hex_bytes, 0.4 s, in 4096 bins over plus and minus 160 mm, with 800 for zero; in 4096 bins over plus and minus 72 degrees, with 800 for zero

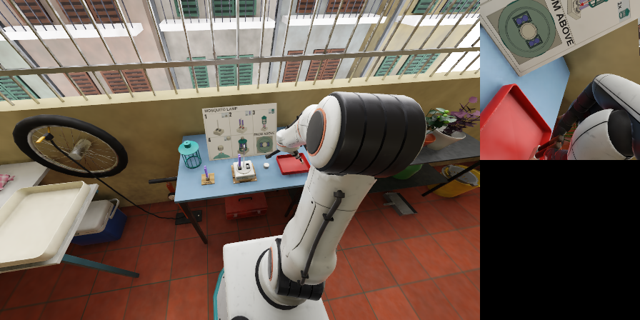R 312 635 602, 57 82 2, -3 0 100, 8, tips 22 45 177, 22 84 178, 10 64 89, -14 61 79, -31 59 72. Base. Head -9 49. Camera 1615, 0 75 66, 100 0 0

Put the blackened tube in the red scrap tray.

89A800897800800800FFF7FF7DF80080382580B800800800800800800800800800800800800800800
